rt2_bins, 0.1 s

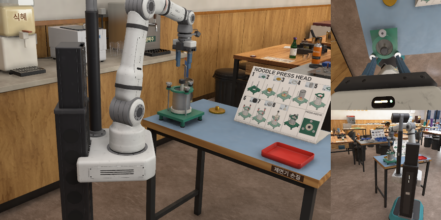R 335 360 285, -1 0 -100, 66 -75 0, 56. Base. Camera 49 -1415 656, 11 94 -32, 99 -11 3

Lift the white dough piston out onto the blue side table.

0 127 131 119 128 128 130 126 128 128 128
